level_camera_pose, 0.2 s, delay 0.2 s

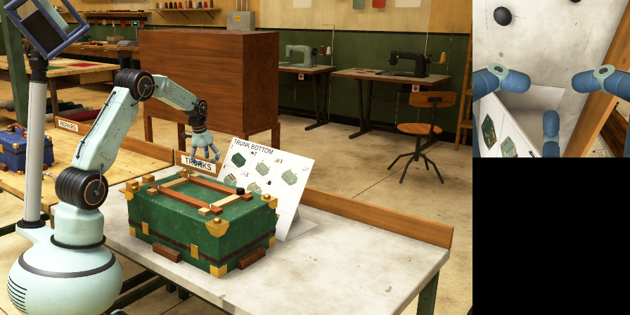R -129 622 1873, 15 97 21, 85 -23 47, 44, tips 0 -30 132, 26 15 133, -26 15 132. Base. Camera 774, 0 31 95, 100 1 0
R468655718515597521585477547044t500500500i500500500m500500500 B500500500

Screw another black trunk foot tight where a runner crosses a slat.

R464663729510598515568482571044i500500499
